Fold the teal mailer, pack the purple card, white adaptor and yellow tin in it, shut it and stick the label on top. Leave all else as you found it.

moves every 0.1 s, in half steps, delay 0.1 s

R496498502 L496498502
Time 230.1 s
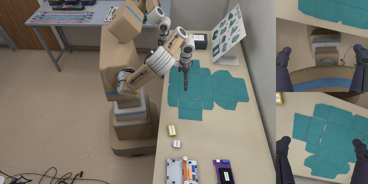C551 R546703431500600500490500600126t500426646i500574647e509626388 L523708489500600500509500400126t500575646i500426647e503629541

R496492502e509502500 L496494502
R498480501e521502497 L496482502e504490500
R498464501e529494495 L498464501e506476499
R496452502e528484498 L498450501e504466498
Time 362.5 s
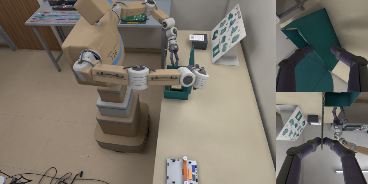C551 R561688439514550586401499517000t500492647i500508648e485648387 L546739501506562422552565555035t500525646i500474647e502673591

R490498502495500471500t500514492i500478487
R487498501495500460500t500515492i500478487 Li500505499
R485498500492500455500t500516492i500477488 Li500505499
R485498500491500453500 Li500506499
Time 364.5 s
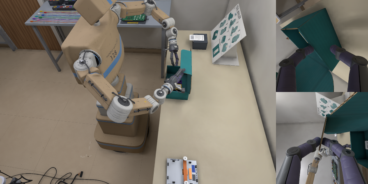C551 R547700441564499577501600500000t500491646i500505646e465668360 L546739500506562422552565555033t500525646i500475647e502673590

R502534499494500459500 Li500507498
R502530499496500467500
R500518500497500484500
R497504499500500504500
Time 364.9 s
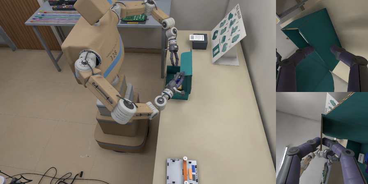C551 R548704441562488577523597497000t500492646i500505646e467677364 L546739500506562422552565555033t500525646i500475646e502673590

R496492500502500523500
R496484500504500533500
R496484500505500535500
R496486500505500531500
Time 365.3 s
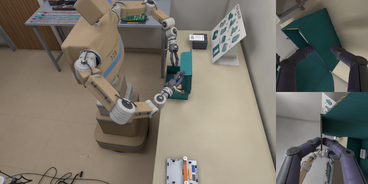C551 R548703441564496577508600499000t500492646i500506646e466673362 L546739500506562422552565555033t500525646i500475646e502673590

R496490500504498522500t500509496i500490495 Li500507499
Rt500499500i500499500
Rt500498500i500502500
Rt500496500i500504500
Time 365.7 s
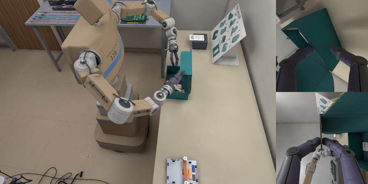C551 R547701441564502577495600501001t500489647i500506647e465669359 L546739500506562422552565555033t500525646i500475646e502673590

Rt500492499i500511500
Rt500492499
Rt500494498
Rt500498499
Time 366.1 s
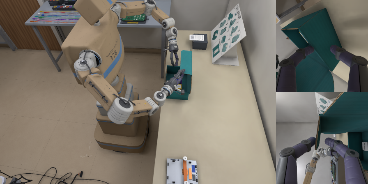C551 R547702441563502577495600501020t500479646i500515647e465669359 L546739500506562422552565555033t500525646i500476646e502673590

R494494496500500504500
R488488488501500513500t500503499
R481482478502500519500 L496496502
R471480467502500519500t500504499 L496482502i500506499
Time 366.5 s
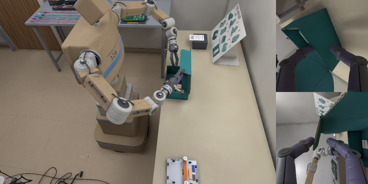C551 R546700439563506577488599502023t500478646i500517647e462665357 L546739500505562422552565555032t500525646i500476647e502673591

R467480462502500514500t500504500 L498468501i500506499e502476504
R468484464t500504500 L498454501i500503500
R484488470500498513500t500498501i500504500 L504448503503506496500t500497499i500502500
R504494476497496530500 L512448507507516490500t500493498i500506498
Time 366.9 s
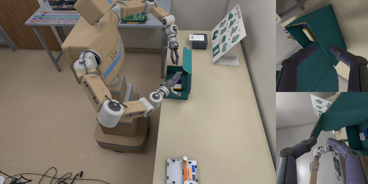C551 R540698432563510577480598503019t500482645i500517647e456662352 L546733500506563422552565556027t500525646i500481646e502670592

R519496480493496545500 L524440513509526482500t500497500i500498501
R525500482491496553500 L531426519513534476500
R525498482490500555500 L534412521516540473500
R524498480490502553500 L532408521520542471500
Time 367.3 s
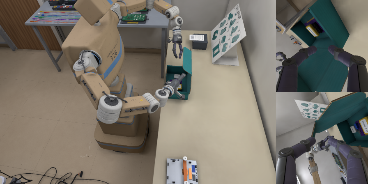C551 R545699427553535578447585498026t500479646i500521647e457652353 L552718504499569427573551547025t500522646i500480647e506656587

R522496481489504552500e542448538 L532410521521544468500i500499500
R522498481487508552500 L531420519521544468500
R521498484484510551500 L531436514521544470500
R519498484483512550500 L531454510520542471500
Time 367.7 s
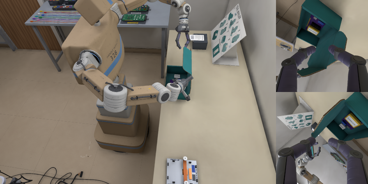C551 R549699423539558572420559496026t500479646i500521647e465642361 L559702508494579439593527526026t500522646i500479647e509639575

R517498485483514548500 L531470505520542471500
R516500486480518547500 L533486500520544471500
R514500487479520545500 L535498495520544471500
R512500488476522544500 L538510491518544472500
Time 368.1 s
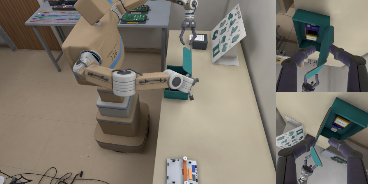C551 R553700419524577560404529501026t500479646i500521647e475635375 L566699508494587452600506499026t500522646i500479647e510633557

R510502489475526540500 L528512494514534478500
R508502489472528540500 L513508499507518488500
R504502494478522528500
R499498503488510512500 L495500503
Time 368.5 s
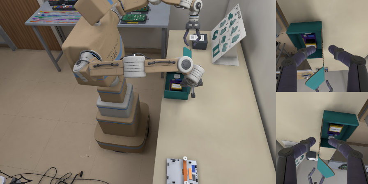C551 R555701416511590543401505515026t500479646i500521647e484633393 L571701508496591458598497483026t500522646i500479647e511635548

hold
R495500498
R495500498500500500500
hold
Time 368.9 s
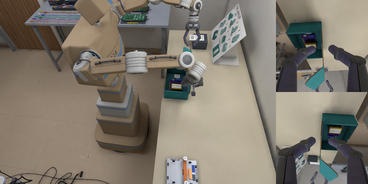C551 R555701416510590541401503517026t500479646i500521647e484634395 L571701507496591458599497483026t500522646i500479647e511635549

hold
hold
R490498502 L492498502
hold
hold
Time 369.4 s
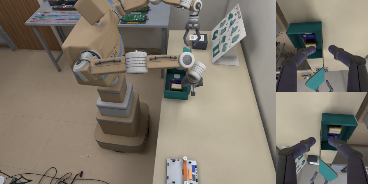C551 R555701417510590541401503516026t500479646i500521647e484633395 L571701508496591458599497483026t500522646i500479647e511635549

hold
R495510504 L494510496
R499522512500502500500 L494522492
R501534517499502503500 L493534486500498500500
R504538518499502503500 L494536483
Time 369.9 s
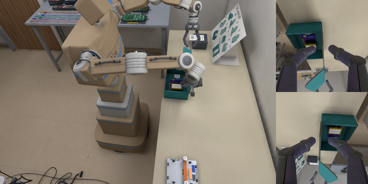C551 R555704417510590541401503517026t500479646i500521647e485634394 L570704507496591458599497483026t500522646i500479647e511636549

R501536517 L493536486498498501500
R500526513500502500500t500505500i500495500 L495526489t500495500i500506500
R498512510 L493514494
Rt500505500i500495500 Lt500495500
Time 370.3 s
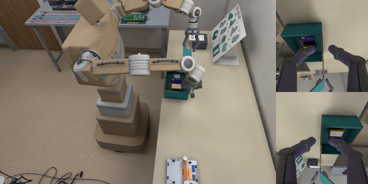C551 R556711421509591541402502518025t500479646i500520647e487639397 L570711504495590457599498485024t500521646i500480647e512640548

Rt500505500i500495500 Lt500495500i500506500
Rt500505500i500495500 Lt500495500i500506500
Rt500505500i500495500 Lt500495500i500506500
Rt500505500i500495500 Lt500495500i500506500
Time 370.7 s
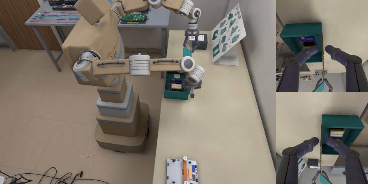C551 R556712421509591541402502518010t500487646i500513647e487640397 L570712503496590457599497485008t500513646i500488647e512640548

Rt500505500i500495500 Lt500495500i500506500
R494498501t500505500i500495500 Lt500495500i500506500
Rt500505500i500494500 Lt500499499i500502499
Rt500503499i500495498 Lt500494497i500511495
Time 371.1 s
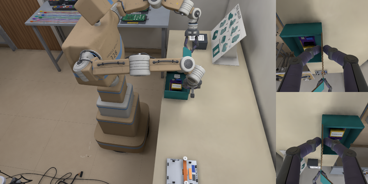C551 R556712421509591541402502518001t500492646i500509647e487640397 L570712503496590457599497485000t500509647i500492648e512640548

Rt500509495i500486493 Lt500488493i500519489
Rt500514491i500478487 Lt500484492i500524486
Rt500516491i500477487
R494498501500502500500t500516492i500477487 L495496503500498500500
R489496501500512500500 L490496502500488500500
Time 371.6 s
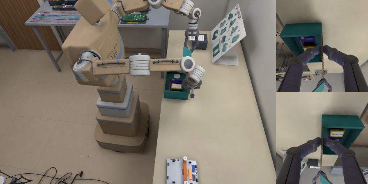C551 R556712421509591541402502518000t500493645i500507646e487640397 L570712503496590457599498485000t500508645i500494646e512640548

R486498502500524500500 L486498502500476500500
R480498505500536500500 L479498503500466500500
R477498507500542500500 L475498503500458500500
R475496507500546500500 L474496501500454500500
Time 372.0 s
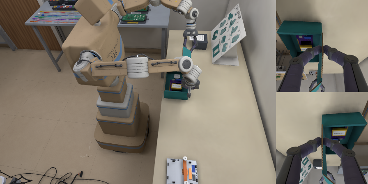C551 R555712422517591538407502536000t500493646i500507646e483636388 L568712503503590457600498502000t500508645i500494646e512637559

R476496509500546500500 L475496498500452500500e494494543
R478496510500546500500 L476496496501454502500
R482496513500546500500e491496485 L477498493501454502500
R481498516500546500500e495496494 L476498491498454501500
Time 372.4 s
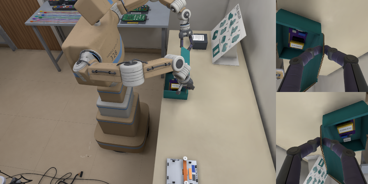C551 R551712423527591532421502561000t500493646i500507646e480636381 L565712503515591461595498531000t500508646i500494646e510636566

R482498519500548500500e499496503 L475498490498452501500
R482498522501546502500e505498511 L476498487498452501500
R482498524501546502500e509496520 L477498484501454502500
R482498524501548502500 L476498482501452502500
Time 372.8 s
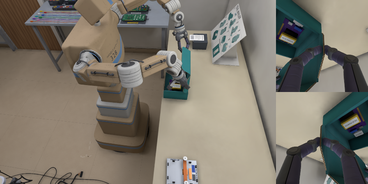C551 R548712425536591521445502584000t500493646i500507646e478634380 L561712502527590467579498561000t500508646i500495646e510636568

R485498525501548502500 L477498480501452502500
R488498526501546502500 L479498479499452503500
R490500525501546502500 L481500478499454503500
R490500527501548502500 L483498477499452503500
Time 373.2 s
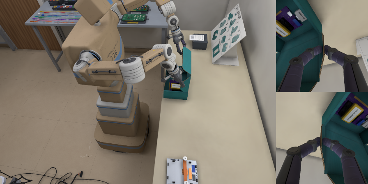C551 R546712429540591509475501597000t500493646i500507646e481633386 L557712499535591478555499583000t500508646i500495646e511635562

R491498528501548502500 L483498477501452502500
R495498527501546502500 L487498477501452502500
R497498526501546502500 L488498475501452502500e491488425
R499498527499548503500e512492583 L490498474500454504500e485480416
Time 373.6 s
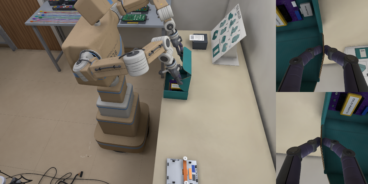C551 R545712434540591497508500600000t500493646i500507646e485633396 L555712495540591490525500597000t500508646i500495646e511635551

R501498526501546502500e506484588 L493498477499454503500t500484492i500521488e484486419
R497502521504538494500e500484557 L490500483494462496500
R486508518508526485500 L482506489488474488500
R476516509511506473500 L474514497481494478500
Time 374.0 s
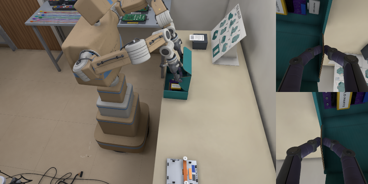C551 R545712439539591485540498592000t500493646i500507646e486630410 L553712490542591501492503600000t500508646i500494646e508632538

R468520502513488465500 L470520507478512471500
R464524499510474464500 L468524513478524468500
R468526497506468466500 L470526512484530470500
R470528497503464468500 L471528514488536470500
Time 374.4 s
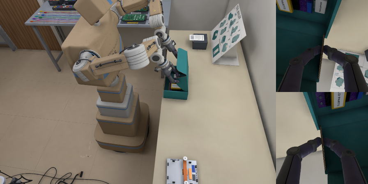C551 R539716440560580496529483594000t500493646i500507646e485633397 L548716491558580484503518598000t500508645i500494646e511636550

R473528495501466473500 L475526514492534473500
R482518495499478483500 L485518509494522483500
hold
L498500501
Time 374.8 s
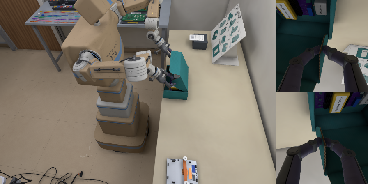C551 R535720439571570509508479597000t500494645i500507646e484638389 L544720493565569468524521595000t500507645i500494646e513642559

R498500501500498500500
hold
hold
R491514500499488487500 L490514502497514488500
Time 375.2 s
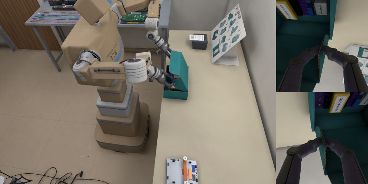C551 R535720439571569509508479598000t500494645i500507646e484638389 L544720493565569468524521595000t500507645i500494646e513642559

R482528500500476476500 L483528506493524477500e499560569
R479532499501476473500 L480532509492522473500
R485524496502484475500t500512494i500481490e465584419 L486524507492516477500e483580587
R491512495t500505498i500492497e474562444 L492512506493508486500t500486493i500524487e483558563
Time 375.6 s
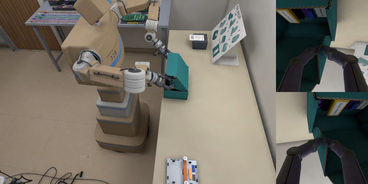C551 R533724440578560518494479598000t500494645i500508647e481647379 L542724493568560458537521590000t500507645i500493646e512650569

R496502495498498492500t500499500i500501500e486530475 L498500505e491524528
Rt500496500i500502499 Le497506508
Rt500495500i500504499
Rt500490500i500508499
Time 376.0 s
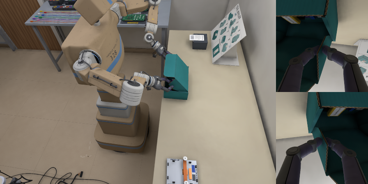C551 R532726439581554520490480597002t500491645i500510647e478655372 L541726494571554454541521589000t500507645i500493647e511658577

Rt500490500i500507500
Rt500492501
Rt500498501
R487498501501490502500t500501500e484504481
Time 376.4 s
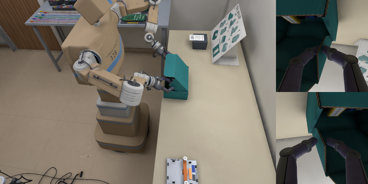C551 R532726439581555520490480597020t500481646i500517646e478655372 L541726494570554454542521588000t500507645i500493647e511658577

R475498503501480506500t500502500e470510459
R461496501502470508500e449518442
R457494498501466506500e442518437
R462492476502474504500e433512436
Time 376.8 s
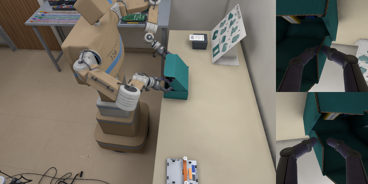C551 R527726440575558532476479595018t500482646i500517646e469658362 L541726494570554454542521588000t500507645i500493647e510658577

R475490452501486502500e425514438
R485490441501496502500
R492490446500500500500t500495500i500505500
R499482470498492501500t500483500i500517500
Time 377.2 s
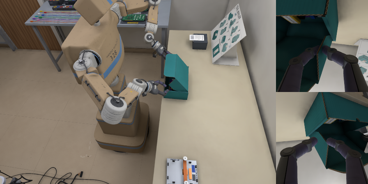C551 R522725432571559539468478592018t500483646i500517646e458660353 L541726494570554454542521588000t500507645i500493647e510658577

R504474494495478503500t500472500i500528500
R508466507493468503500t500470500i500531500
R508464512491466504500i500522500
R508462512488466503500
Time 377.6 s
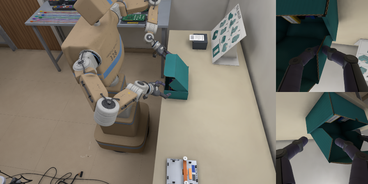C551 R523720429563561547454480587076t500453646i500545647e453653351 L541726494570554454542521588000t500507645i500493647e511658577

R507462514486466504500
R507460514487464506500 Lt500487494i500525486
R508460516487466506500
R508462518486466507500
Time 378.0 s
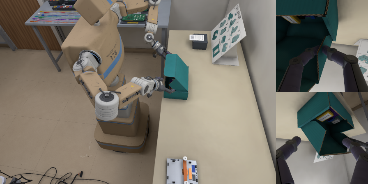C551 R524713432548568556435485574088t500447646i500552647e456645354 L541726494570554454542521588000t500507645i500493647e511658577

R510464522485466505500e538454539
R511468524485468505500
R513470527483468506500
R517470532483468506500
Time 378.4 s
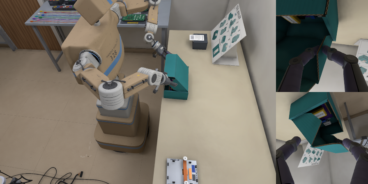C551 R526706436532575558419490558088t500447646i500552647e464636362 L541726494570554454542521588000t500507645i500493647e510658577

R521474536483468506500
R524478542480468505500
R528480546479470503500
R531484552478472501500
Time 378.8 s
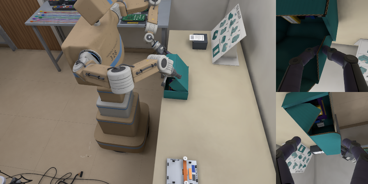C551 R530702442518582554410492542088t500447646i500552647e472630373 L541726494570554454541521588000t500507645i500493647e510658577

R534488553480472500500
R533490551481476498500
R528492546483482497500
R522492538485486496500
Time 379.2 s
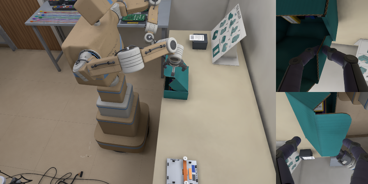C551 R538700454507590543403497523088t500447646i500552647e482625399 L541726494570554454542521588000t500507645i500493647e511658577

R518492529488488497500
R509494515492494497500
R503496505
hold
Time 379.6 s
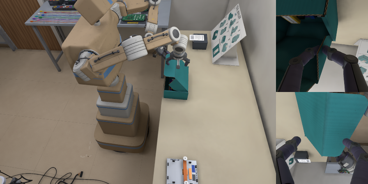C551 R541699459506593536401499517088t500447646i500552647e483625408 L541726494570554454542521588000t500507645i500493647e511658577

hold
hold
hold
R498498496 Li500526485
R499498494
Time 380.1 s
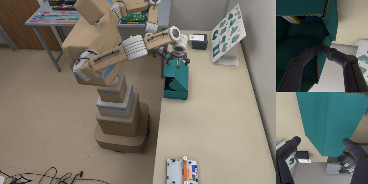C551 R542699459506593537401500517088t500447646i500552647e483625408 L541726494570554454542521588000t500507645i500493647e510658577

hold
hold
hold
R494506501
R492512502
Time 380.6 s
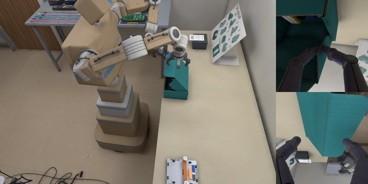C551 R542699458506593537401500517088t500447646i500552647e483625408 L541726494570554454542521588000t500507645i500493647e510658577

R492518502502500499500
R491520500 Lt500491496i500520489
R489520501 Lt500497499i500507497
R492514502 L496498500500502500500t500501500i500499500
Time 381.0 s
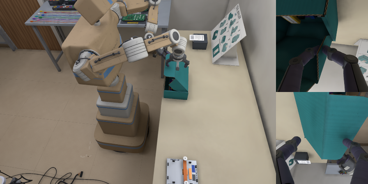C551 R541703459506593537401500517088t500447646i500552647e484626406 L541726494570554454542521588000t500507645i500493647e511658577

R494508501 L485500500501510502500t500503500i500497500e492508521
L475500503503520505500t500505500i500495500e482514542
L461498507503530507500t500509500i500490499e474510563
L459494517501534506500t500509500i500492500e462508571
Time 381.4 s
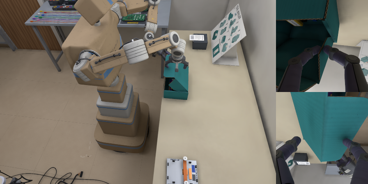C551 R540705459506593537401500517089t500447646i500552647e484627406 L539726495566556450547521586004t500512646i500491647e509659582

L474490534500524504500t500506500i500495500e456506576
R496500497 L493490552501512502500t500500501e451504576
R495508498 L506490559t500498500e454494561
R491518500499500498500 L509492553500500500500
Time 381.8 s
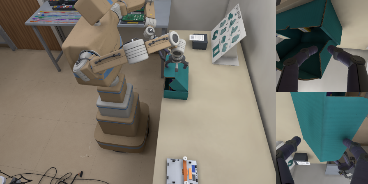C551 R540705459506593537401500517089t500447646i500552647e484628405 L534725503555558440560522577019t500519646i500483647e498660600

R487528500 L506494532500498500500t500499500
R485534500
R487536500501500497500
R487538500t500501500
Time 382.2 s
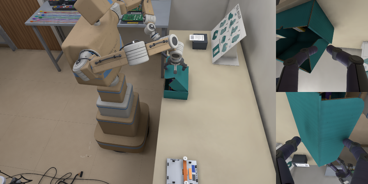C551 R538711460507593537401500517089t500447646i500552647e485630404 L535724509555558441559522577017t500517646i500483647e495659603

R488540499502500504500i500499500
R488544499502500508500t500503500i500498500
R495538498501500506500t500507500i500492500
R497530499t500508500i500490501
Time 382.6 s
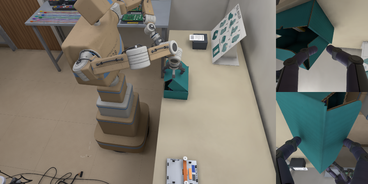C551 R536719460504592538401498517088t500448646i500553646e487635403 L535724509556558441559522577017t500517646i500483647e495659603

R501520497498500496500t500506500e503508507
R503512496498500492500i500489500
R503506496499500487500
R503506496499500487500t500499500i500490500
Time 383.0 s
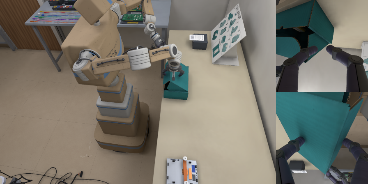C551 R537724460507593537401501516078t500456646i500550647e487636403 L535724509556558441559522577017t500517646i500483647e495659603

R503504496498500490500t500501500i500490500
R503504496498502492500
R503502496498502492500t500502500i500493500
R503502496499500494500
